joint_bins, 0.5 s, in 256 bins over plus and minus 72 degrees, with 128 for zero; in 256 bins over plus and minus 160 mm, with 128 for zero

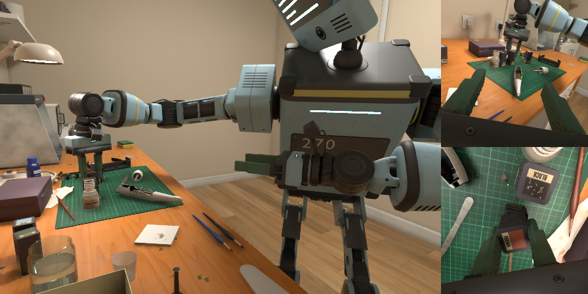R joints -11 75 56 87 79 -99 -86, 336 -690 60, 1 0 -100, 94 -34 1, 31. L joints 107 12 -93 105 -146 -3 -142, 389 -221 157, -9 -100 0, -100 9 -1, 70. Torso joints 296. Camera 939 -123 298, -94 -27 -19, -28 96 2

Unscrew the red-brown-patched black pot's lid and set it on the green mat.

129 129 131 128 128 123 128 0 128 128 128 128 128 128 128 162 128
